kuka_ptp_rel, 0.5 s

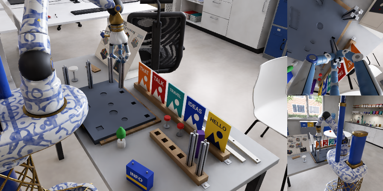R joints -69 36 -60 109 33 54 -4, 467 153 200, 5 -6 -100, 100 -3 5, 10, tips 0 -9 142, 15 4 145, -14 5 144. Torso joints 575. Base. Camera -68 -880 735, 46 71 -54, 84 -54 2

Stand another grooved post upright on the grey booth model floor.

PTP_REL {A1 1.04, A2 1.11, A3 2.51, A4 2.64, A5 2.19, A6 -5.11, A7 -1.73}
GRIP(6.3)
